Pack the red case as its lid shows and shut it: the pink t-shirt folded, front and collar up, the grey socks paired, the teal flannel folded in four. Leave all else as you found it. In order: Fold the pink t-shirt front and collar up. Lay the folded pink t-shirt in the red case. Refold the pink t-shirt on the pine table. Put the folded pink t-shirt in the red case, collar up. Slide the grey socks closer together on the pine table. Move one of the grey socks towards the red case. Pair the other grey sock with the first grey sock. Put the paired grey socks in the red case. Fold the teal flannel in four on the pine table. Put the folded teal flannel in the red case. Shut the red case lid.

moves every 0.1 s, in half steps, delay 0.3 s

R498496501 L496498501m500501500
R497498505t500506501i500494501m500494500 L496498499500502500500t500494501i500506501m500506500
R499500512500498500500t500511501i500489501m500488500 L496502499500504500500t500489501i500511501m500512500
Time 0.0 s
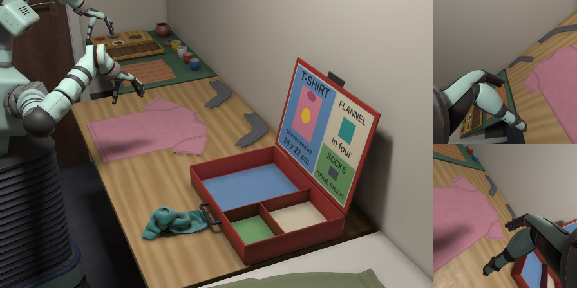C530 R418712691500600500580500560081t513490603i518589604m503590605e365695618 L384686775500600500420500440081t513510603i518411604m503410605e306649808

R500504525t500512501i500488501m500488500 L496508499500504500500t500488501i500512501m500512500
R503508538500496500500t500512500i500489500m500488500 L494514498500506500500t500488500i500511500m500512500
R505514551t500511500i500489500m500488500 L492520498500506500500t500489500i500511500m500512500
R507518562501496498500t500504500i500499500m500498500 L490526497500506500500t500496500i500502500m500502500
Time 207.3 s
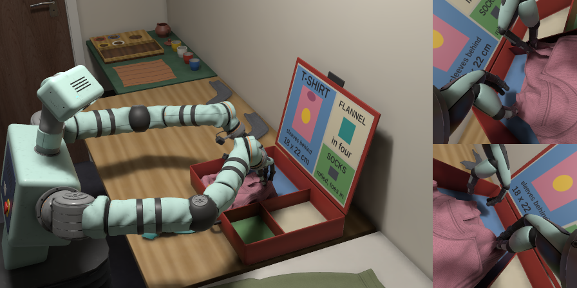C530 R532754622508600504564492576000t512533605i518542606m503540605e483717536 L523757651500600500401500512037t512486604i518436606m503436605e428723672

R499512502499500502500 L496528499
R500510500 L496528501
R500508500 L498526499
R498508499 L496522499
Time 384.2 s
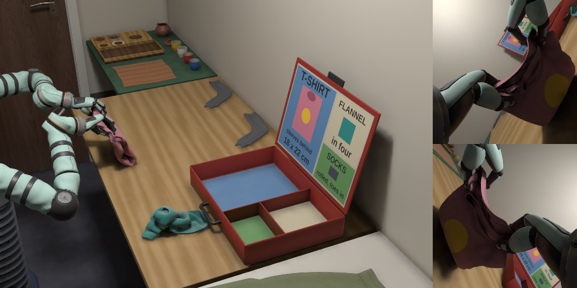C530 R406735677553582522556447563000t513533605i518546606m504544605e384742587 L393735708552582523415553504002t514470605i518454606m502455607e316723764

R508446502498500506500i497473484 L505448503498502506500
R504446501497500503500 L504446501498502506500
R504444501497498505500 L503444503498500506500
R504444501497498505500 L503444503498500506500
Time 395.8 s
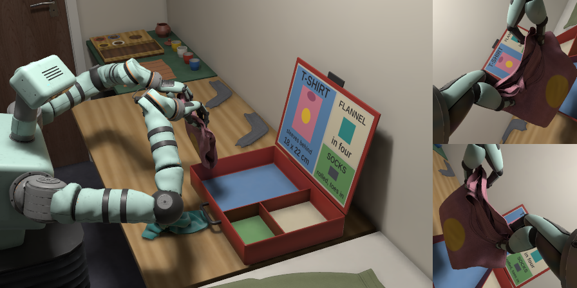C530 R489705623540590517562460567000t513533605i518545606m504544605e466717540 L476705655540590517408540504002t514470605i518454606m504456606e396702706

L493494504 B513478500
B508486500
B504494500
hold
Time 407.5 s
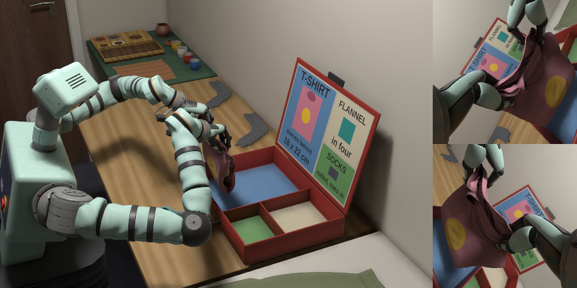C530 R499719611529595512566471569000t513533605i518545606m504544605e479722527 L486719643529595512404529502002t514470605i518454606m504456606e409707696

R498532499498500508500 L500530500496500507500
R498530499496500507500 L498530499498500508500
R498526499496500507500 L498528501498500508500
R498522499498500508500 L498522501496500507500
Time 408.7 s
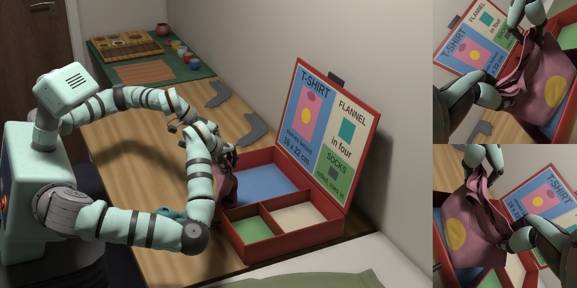C530 R506735614514599506569486571000t513533605i518545606m504544605e478730530 L492735646514599506401514501002t514470605i518454606m504456606e412714694

R534508513499500504500 L533510515499500504500
R530512512499500502500 L529512514499500504500
R530516512499500502500 L528514513497500503500
R528516513499500504500 L528518511497498503500
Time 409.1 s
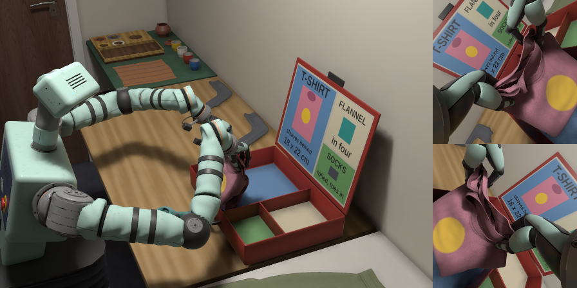C530 R514737618509599504570490571000t513533605i518545606m504544605e478729535 L501737649510599505400510501002t515470605i518454606m504456606e416715690

R526518511497500503500 L528520511499498504500
R527520509497500503500 L524520510499500504500
R524522510499500504500 L522522510499500504500
R522524510499500504500 L522524512499500504500
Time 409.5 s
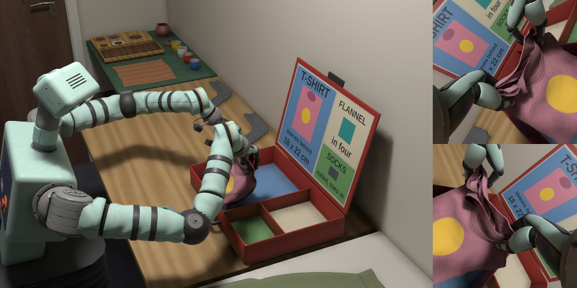C530 R521742621506600503570494572000t513533605i518545606m504544605e478730540 L508742652506600503400506501002t515470605i518454606m504456606e419717686

R521526507499500504500 L522526510497500503500
R518526509499500504500 L520526509499500504500
R519528507497502503500 L516528508499500504500
R515528506 L515528506
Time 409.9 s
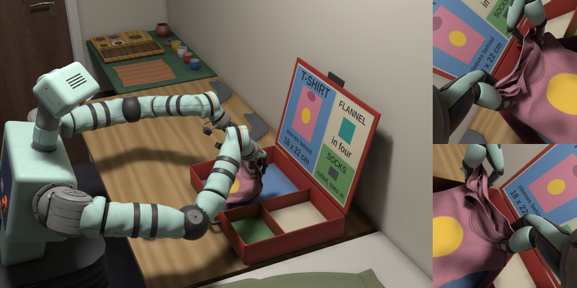C530 R527748623502600501570498572000t513533605i518545606m504544605e477730544 L514748655502600501400502501002t515470605i518454606m504457606e422719682

R513528505499500502500 L513528505499500502500
R511528505499500504500 L509528504499500504500
R508526502499500504500 L507526504499500504500
R506522502499500502500 L506522502499500504500
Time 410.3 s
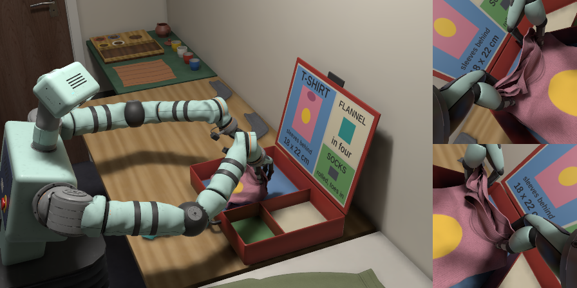C530 R531756625499600500570501571000t513533605i518545606m504544605e476731548 L518756656499600500400499501002t515470605i518454606m504457606e424721678

R504518501498500501500 L503518503
R502514501 L501514502
R500512500499500502500 L499512502498498501500
R498510499 L498510499
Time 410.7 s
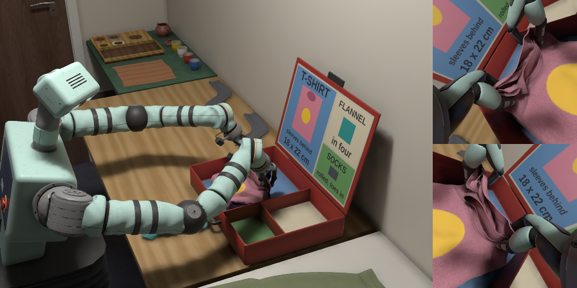C530 R533762626496600499570503571000t513533605i518545606m504544605e475731551 L520762657496600499400496501002t515470605i518455606m504457606e426723674

R498506499 L498504499499500502500
Ri497474485 L498500499
hold
hold
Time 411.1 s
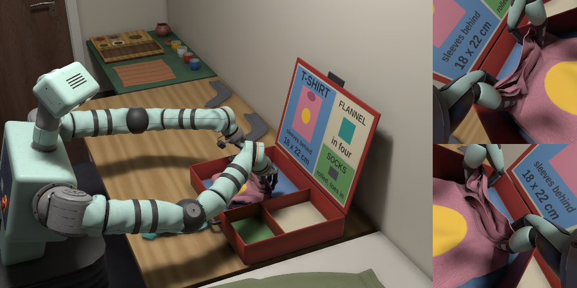C530 R534764626495600498570504572000t513533605i518545606m504544605e474732552 L520764658495600498400495501002t515470605i518455606m504457606e426724672

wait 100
Rt504530483i498481490m500492495 Lt502467482i498522489m501510493
R498496499t501504497i500503499m499510500 Lt499493496i499499499m500491499
Rt499476501i500524501m499522501 Lt498520500i500478500m498476500
Rt499469500i500529499m499525500 Lt498528500i500474500m497471500
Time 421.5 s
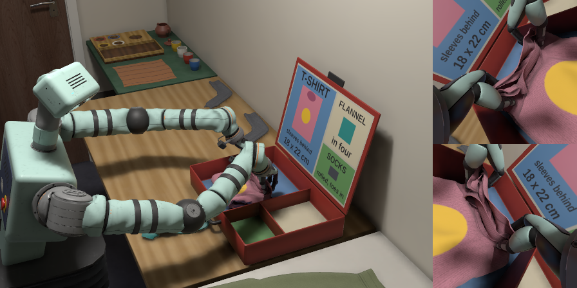C530 R534764626495600498570504572000t513533605i518545606m504544605e474732552 L521764657495600498400495501002t515470605i518454606m504456606e427724672

Rt500469500i499527499m500519500 Lt498529499i500472498m498477499
R496496499t500485499i499512499m500512499 L496496499t499514499i500486499
Rt500496499i500503499 Lt500504499i500495499m500496499
Ri500499500 Li500501500
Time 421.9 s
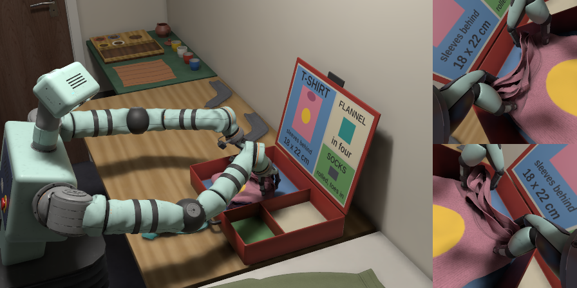C530 R534764626495600498570504571044t512511605i518569606m503567606e474732553 L521764658495600498400495501045t513490606i518433607m504431606e427724672

R498496499 L498496499t500499500i500501500
hold
R499496502 L500496500
R501496502 L502496499
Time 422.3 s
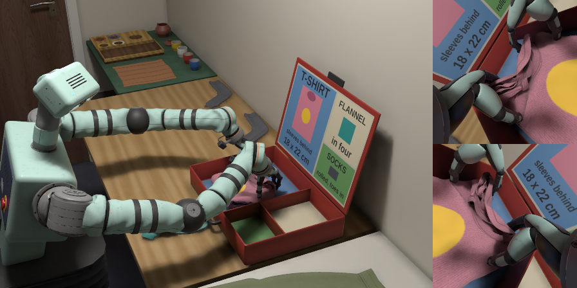C530 R534764626495600498570504571060t513503604i518576605m503575605e474731553 L521764658495600498400495501061t513497604i518424605m504424605e427724672

R503496503 L502496499
R503496503 L502496499
R503496503 L504496501
R501494504500500500500 L504494501
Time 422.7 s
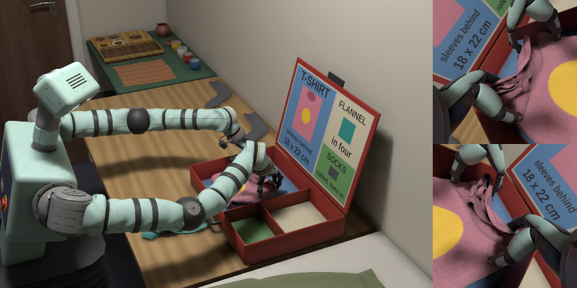C530 R535764627495600498570504572060t513503604i518576605m503575605e474730555 L522764658495600498400495501060t512497604i518424605m504424605e428723670

R501494504 L504494501
R503496503 L504496499
R503496503 L502496499
R501496502 L502496499
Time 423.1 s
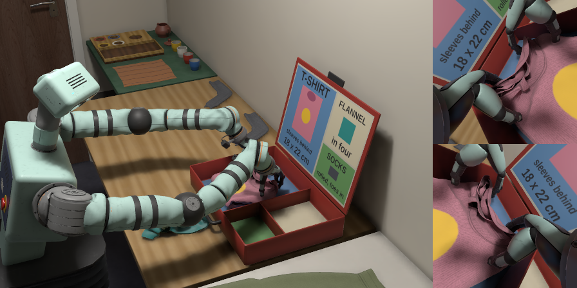C530 R536764628495600498570505571060t513503604i518576605m503575605e474728557 L524764658495600498400495501060t512497604i518424605m504424605e429721667

R501496502 L502496501
R501494502 L500496500
R499494502 L498494499
R498496499 L496494499
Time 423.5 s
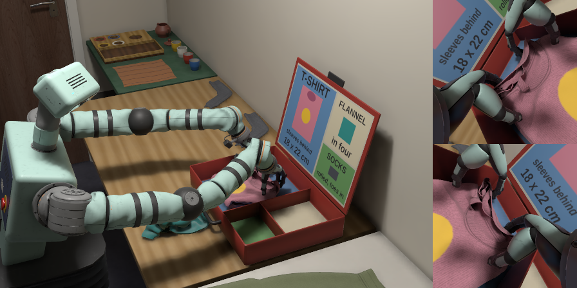C530 R538764629495600498570505571060t513503604i518576605m503575605e473726560 L526764658495600498400495501060t512497604i518424605m504424605e431720662

R498496499 L496496499
hold
hold
hold
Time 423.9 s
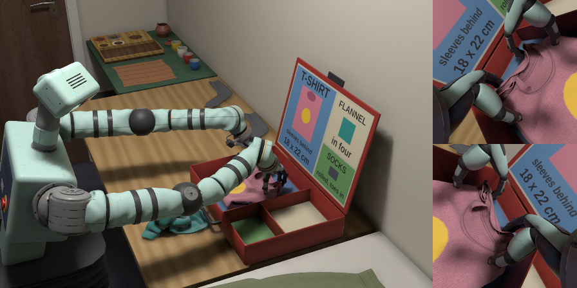C530 R539764630495600498570505572060t513503604i518576605m503575605e472724563 L527764659495600498400495501060t512497604i518424605m504424605e433717657

hold
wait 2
R493496496
hold
R493496496
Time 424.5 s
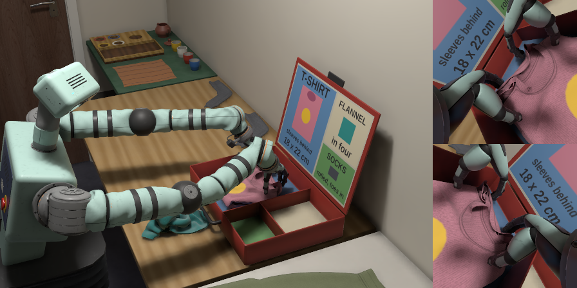C530 R539764630495600498570505571060t513503604i518576605m503575605e472724563 L528764659495600498400495501060t512497604i518424605m504424605e433717657

hold
hold
R495496497t500498500i500501500m500502500 L490496497501500498500t500502500i500498500m500498500
Rt500493500i500507500m500507500 Lt500508500i500492500m500492500
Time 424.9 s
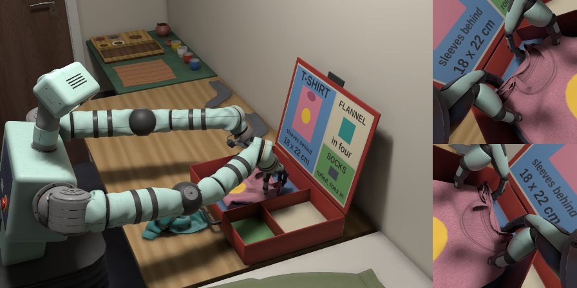C530 R539764630495600498570505571060t513503604i518576605m503575605e473725562 L528764659495600498400495501060t512497604i518424605m504424605e433717657

R497494497501500498500t500489500i500508500m500511500 L492496500501500498500t500511499m500490500
Ri500508500 L494494500501500498500i500493499m500492500
R497496497501500496500 L494494500501500496500t500504500
hold
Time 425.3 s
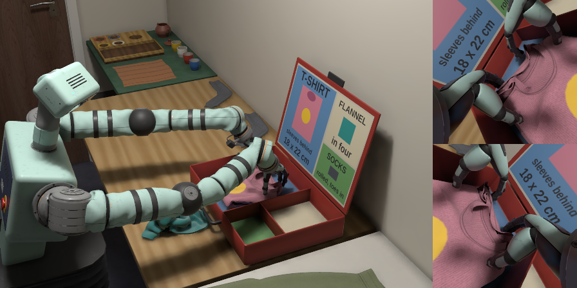C530 R539764630496600498570504571073t512497604i518582605m503582605e473725562 L528764659496600498400496501074t512504604i518417605m504417605e433718658

R496496499501500498500 L492496500501500498500i500499500
R496494499502500499500 L492496500501500498500
L492494500501500496500
R495492497501500498500 L492490498
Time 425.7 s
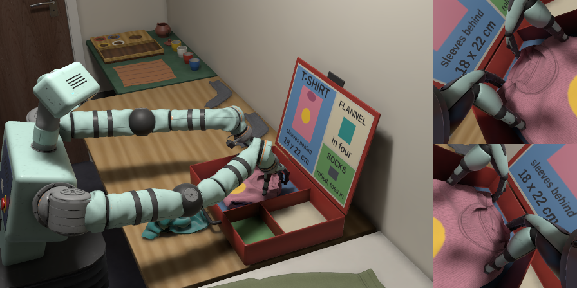C530 R540764630498600499570502571081t512492604i518586605m503587605e473725561 L528764659497600499400497501081t512508604i518414605m504414605e432718659

R495486497501500496500 L492486498501500498500
R495482497 L492482498501500498500
R497480497501500498500 L492480498
R496478499501500498500 L492478500501500498500
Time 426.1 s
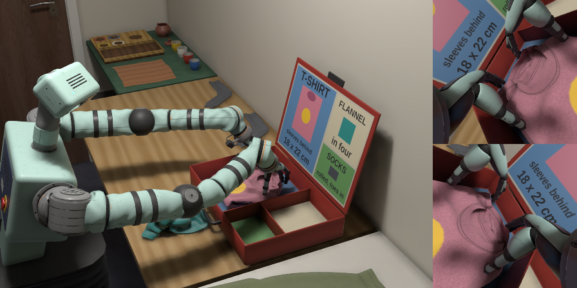C530 R540762630499600500570500572081t512492604i518586605m503587605e473726560 L529763659499600500400499500081t512508604i518414605m504413605e431719662

R494478498501500498500 L492478500501500496500
R495476497501500496500 L492476498
R495472497 L492470498502500499500
R493466496501500498500 L490466497503500497500
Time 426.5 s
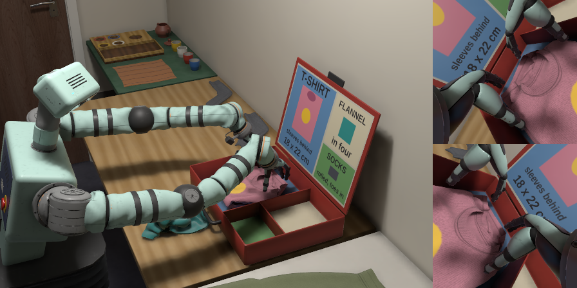C530 R540759630501600500570499572081t512492604i518586605m503587605e474725559 L528759659501600500400501501081t512508604i518414605m504413605e431718664

R489460493503500497500 L486462496
R487456493 L484458498501500498500
R486456492501500498500 L485456496501500496500
R486458492501500498500 L483456495
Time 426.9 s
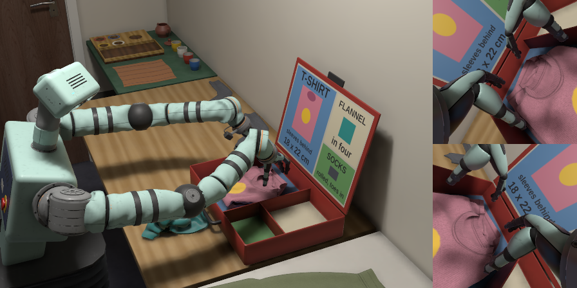C530 R539752629503600502570497571081t512492604i518586605m503587605e475724557 L528752659503600502400503500081t512508604i518414605m504413605e430717667

R480458489501500496500 L477458494501500496500
R475458485501500496500 L471460492e486488529
R470460482503500497500 L467460493501502496500e484488531
R468462481503500497500 L465462493501502496500
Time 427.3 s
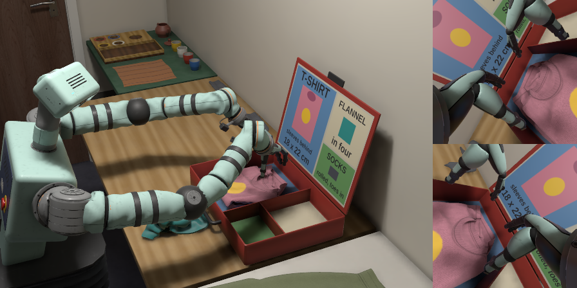C530 R537743628506600502570494571081t512492604i518586605m503587605e476723553 L524743658506600503400506500081t512508604i518414605m504413605e427715673

R473470485501500496500 L469470492501500496500
R480480489501500498500 L475480493
R489488495 L486488496500500500500
hold
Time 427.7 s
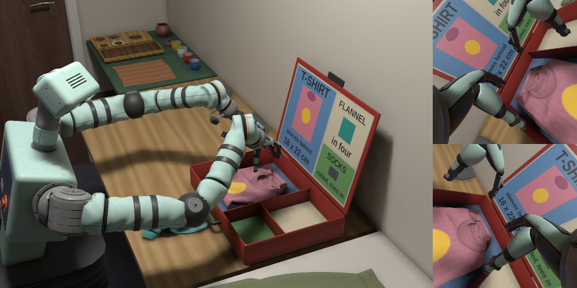C530 R531736624509600504570491571081t512492604i518586605m503587605e478724547 L518736657509599504400509501081t512508604i518414605m504413605e423713680

hold
hold
R497496497501500498500
L496494499
